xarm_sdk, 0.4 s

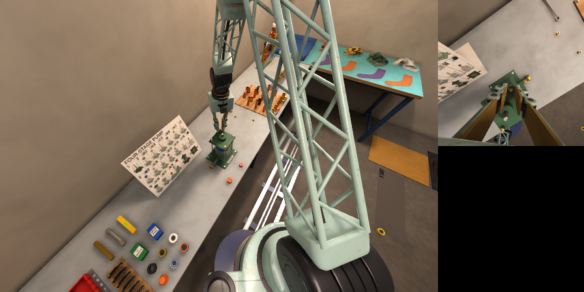R 717 174 1020, -1 0 -100, 23 -97 0, 23. Base. Head -2 55. Camera 53 207 1761, 58 -2 -82, -4 -100 0
arm.set_servo_cartesian([717.2, 174.3, 1020.2, -179.8, 0.7, 13.2])
arm.set_gripper_position(109)
base.move(0.0, 0.0, 0.0)
head.move(-2.2, 54.7)

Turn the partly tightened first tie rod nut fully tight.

arm.set_servo_cartesian([717.2, 175.0, 1017.1, -180.0, -0.1, 13.2])
base.move(-0.2, -0.1, 0.0)
